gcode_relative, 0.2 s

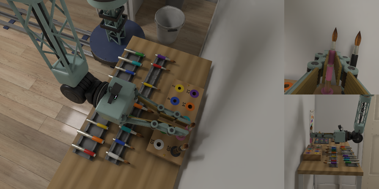R 743 657 944, 1 100 0, 100 -1 0, 14. Camera 882 595 1427, -36 -15 -92, -37 93 -1

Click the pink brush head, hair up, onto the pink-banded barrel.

G91 G1 X0.0 Y0.0 Z-5.2 A0.0 B0.0 C-0.5 S25.8
